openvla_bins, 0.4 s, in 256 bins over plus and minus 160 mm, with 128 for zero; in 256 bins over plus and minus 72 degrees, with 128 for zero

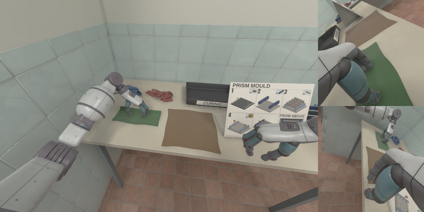R 363 173 457, -1 77 64, -85 -34 40, 24, tips 22 36 153, 30 80 154, 6 81 154. L -147 52 820, 0 77 64, -99 -10 12, 69, tips 21 -13 153, 30 -103 154, 6 -103 154. Base. Head 6 40. Camera 588, 0 -77 -64

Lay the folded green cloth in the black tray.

128 128 128 128 128 128 52 128 128 128 128 128 128 128 128 128 128 129 129 128 128 128 134 128 126 128 128 132 128 129 133 128 128 128 128 128 128
